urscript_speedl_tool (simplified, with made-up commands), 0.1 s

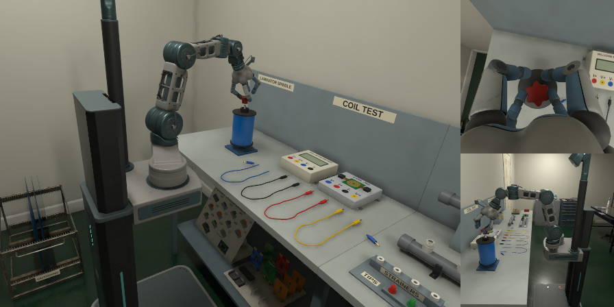R 117 346 1514, 38 84 39, 9 39 -92, 53, tips 0 -28 153, 23 0 151, 0 44 157, -43 0 157. Base. Camera 649, 3 41 91, 100 -7 0

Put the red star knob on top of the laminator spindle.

speedl(in_tool([-0.006, 0.004, 0.021, 0.00, 0.00, 0.00]), a=5)
rq_move(194)
set_thumb([0.000, 0.000, 0.000])
set_index([0.000, 0.000, 0.000])
set_middle([0.000, 0.000, 0.000])
set_ring([0.000, 0.000, 0.000])
set_base([0.000, 0.000, 0.00])
